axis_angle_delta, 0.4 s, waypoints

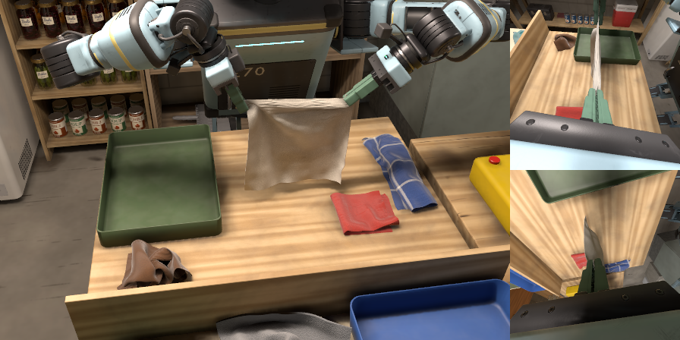R 456 -105 253, 0 41 -91, -100 -1 -1, 2. L 458 124 250, -1 -77 -64, -99 12 -12, 2. Base. Camera 1396 -199 832, -78 10 -62, 14 99 -1

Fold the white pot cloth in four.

right position: -0.1 -0.1 -0.6; rotation: -1.00 0.00 -0.08 0.7; gripper: 0.3
left position: -0.2 0.1 -0.6; rotation: 1.00 -0.01 0.05 0.9; gripper: 0.1
base: 0.0 0.0 0.0
